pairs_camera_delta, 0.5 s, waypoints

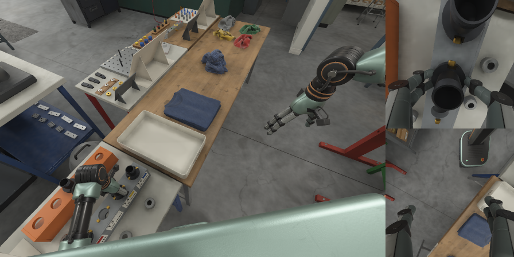R 336 -8 559, 0 57 82, -99 13 -9, 126, tips 0 -75 146, 12 74 147, -12 74 147. L -337 286 728, 0 56 83, 96 24 -16, 54, tips 0 34 145, 12 -36 147, -12 -36 146. Base. Camera 875, 0 -57 -82

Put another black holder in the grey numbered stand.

R: position x=+1 y=+0 z=+0 rotation rx=+0.1 ry=+0.0 rz=+0.0 | L: position x=+0 y=+1 z=+1 rotation rx=-0.8 ry=-0.2 rz=+0.2 grip=+10 thumb thumb_x=+0 thumb_y=+6 thumb_z=+0 index index_x=+0 index_y=-4 index_z=+0 middle middle_x=+0 middle_y=-5 middle_z=+0 | base forward=+0 left=+0 turn_left=-0.1
